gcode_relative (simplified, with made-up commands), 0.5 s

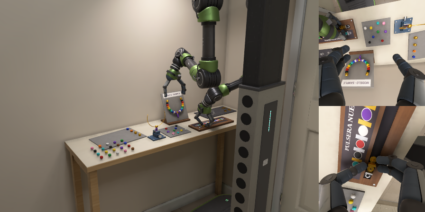R 270 -5 816, 0 -5 -100, -96 -28 2, 20, tips 0 -19 129, 12 17 130, -12 18 131. L 369 168 1043, -4 -6 -100, 33 94 -7, 100, tips 0 59 146, 12 -58 147, -12 -58 147. Base. Camera -921 1343 1487, 74 -61 -29, -63 -77 -1

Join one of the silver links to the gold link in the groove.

T1 G91 G1 X0.7 Y0.2 Z15.4 A0.0 B0.0 C0.0 S20.6
T1 M100 (index) 0.0 0.9 1.1
T2 G91 G1 X0.0 Y0.0 Z0.0 A0.0 B0.0 C0.0 S100.4
